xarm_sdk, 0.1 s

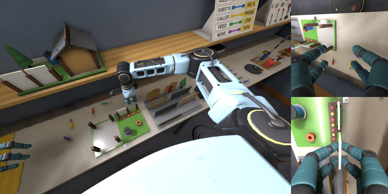R 458 -94 915, 3 0 -100, 100 -1 3, 0, tips 19 -6 131, 19 8 131, -19 8 131, -19 -7 131. L 345 365 1002, 0 -50 -87, 0 87 -50, 49, tips 19 33 131, 19 -33 131, -19 -33 131, -19 33 131. Base. Head -26 54. Camera 118 -31 1412, 52 -26 -81, -44 -90 0
right.set_servo_cartesian([457.6, -94.4, 914.8, 178.5, 0.0, 89.6])
right.set_gripper_position(0)
right.move_thumb(18.7, -6.3, 130.7)
right.move_index(18.6, 8.1, 130.6)
right.move_middle(-18.6, 7.5, 131.1)
right.move_ring(-18.6, -7.0, 130.8)
left.set_servo_cartesian([345.0, 365.0, 1001.9, -150.0, -0.1, 179.8])
left.set_gripper_position(377)
left.move_thumb(18.5, 33.0, 131.1)
left.move_index(18.6, -32.7, 131.2)
left.move_middle(-18.6, -32.6, 131.0)
left.move_ring(-18.6, 32.7, 131.1)
base.move(0.0, 0.0, 0.0)
head.move(-26.1, 54.4)

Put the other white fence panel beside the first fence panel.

right.set_servo_cartesian([458.1, -94.3, 909.4, 179.0, -0.1, 90.6])
right.move_thumb(18.7, 16.0, 117.6)
right.move_index(18.6, -23.2, 108.0)
right.move_middle(-18.6, -26.8, 106.4)
right.move_ring(-18.6, 26.1, 107.1)
left.set_servo_cartesian([344.9, 365.0, 1002.0, -150.0, -0.1, 179.8])
left.set_gripper_position(380)
left.move_thumb(18.4, 32.7, 131.1)
left.move_index(18.6, -32.6, 131.2)
left.move_ring(-18.6, 32.9, 131.2)
base.move(0.0, 0.1, 0.0)
